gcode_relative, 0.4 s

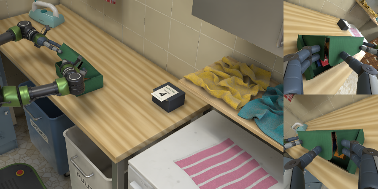R 485 -93 153, 61 67 -43, 48 -74 -46, 47, tips 0 -30 145, 12 33 146, -12 34 146. L 487 88 153, 61 -67 -42, -49 -74 46, 46, tips 0 30 144, 12 -33 146, -12 -34 146. Base. Camera -130 -1442 1102, 48 64 -60, 81 -58 3

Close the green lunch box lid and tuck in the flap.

T1 G91 G1 X-0.6 Y-0.6 Z-0.3 A0.0 B0.0 C0.0 S46.5
T1 M100 (middle) 0.0 -2.4 0.4
T2 G91 G1 X-0.2 Y-0.2 Z-0.7 A0.0 B0.0 C0.0 S45.8
T2 M100 (middle) 0.0 2.5 -0.1
